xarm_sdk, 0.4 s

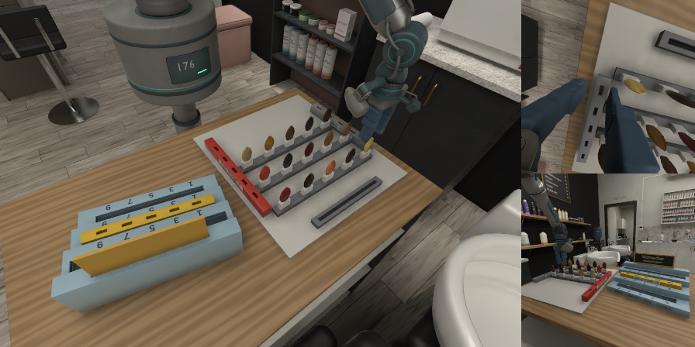R 680 269 63, 0 0 -100, -3 -100 0, 35. Base. Camera 953 -311 551, -52 40 -76, 59 80 2
arm.set_servo_cartesian([679.8, 268.7, 63.2, -180.0, 0.3, -1.7])
arm.set_gripper_position(334)
base.move(0.0, 0.0, 0.0)

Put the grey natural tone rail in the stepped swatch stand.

arm.set_servo_cartesian([680.4, 265.4, 63.1, -180.0, 0.3, -1.7])
